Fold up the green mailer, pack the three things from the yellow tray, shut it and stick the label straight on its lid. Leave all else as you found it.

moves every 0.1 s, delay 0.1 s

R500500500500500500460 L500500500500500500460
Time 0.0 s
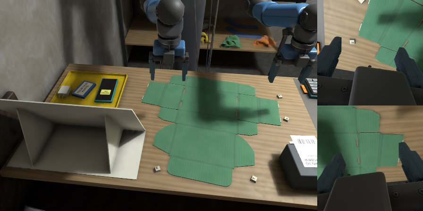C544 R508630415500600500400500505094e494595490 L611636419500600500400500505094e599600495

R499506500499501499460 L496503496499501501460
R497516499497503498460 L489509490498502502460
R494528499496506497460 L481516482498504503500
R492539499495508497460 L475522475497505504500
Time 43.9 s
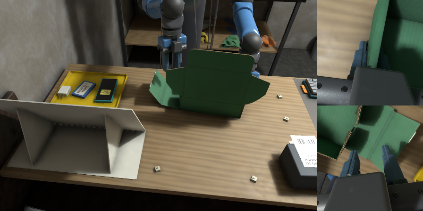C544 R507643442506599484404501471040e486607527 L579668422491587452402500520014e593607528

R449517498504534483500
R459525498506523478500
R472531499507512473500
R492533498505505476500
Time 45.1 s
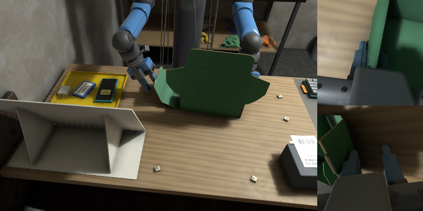C544 R497661439548587490414549518040e483607523 L579668422491588453402500520014e593607528

R513488497500500499500
R518487496500500497500
R524485494
R527487493499500498500
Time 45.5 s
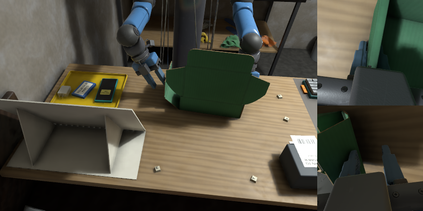C544 R504655438550586490416551518040e484606523 L579668422491588453402500520014e593607528

R529491493499500498500
R529495493500500500500
R530499493501500503500
R529504493500501509500
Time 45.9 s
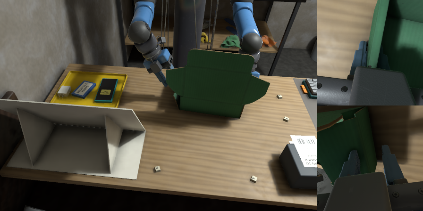C544 R516652435550586489416551518040e486606521 L579668422491588453402500520014e593607528

R526508494498502515500
R518513496495503519500
R510516497492504520500 L500507500
R504518499490504520500
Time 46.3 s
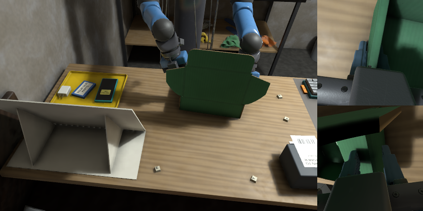C544 R526655433528594482407531519040e489606521 L579668422491588453402500520014e593607528

R501518500489503519500
R499517499488503517500
R498517499487502516500
R499515499486501514500
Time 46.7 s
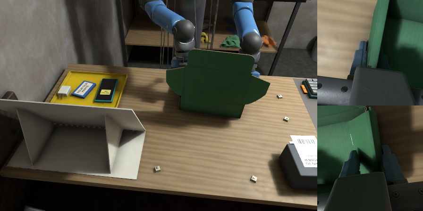C544 R526661433504594467403512520040e490607524 L579668422490588453402500520014e593607528

R500512499487500510500
R500507500492500506500
hold
hold
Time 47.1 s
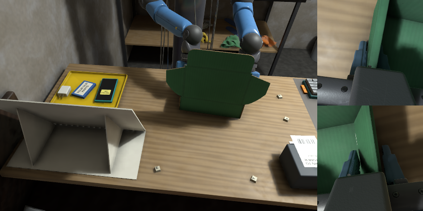C544 R526666433490586451402500520041e489607529 L579668422490588453402500520014e593607528

R495501500501500500460
R492501501
R491500501
R491500500
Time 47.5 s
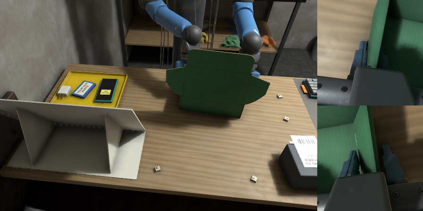C544 R525666433490587451402500520042e489607529 L579668422490588453402500520014e593607528

R492501500
R494502500
hold
hold
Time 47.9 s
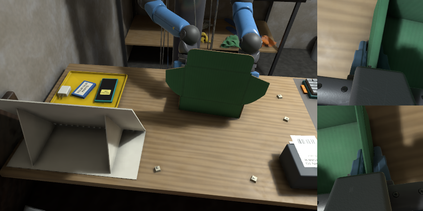C544 R524666434490587451402501520014e488607530 L578668422491588453402500520014e593607528

hold
hold
R498502500500500500507
R497504500
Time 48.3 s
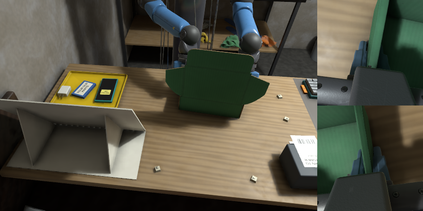C544 R523666434490586451402500520013e488607530 L578668422491588453402500520014e593607528

R497505500
R497507500
R498510500
R497512500
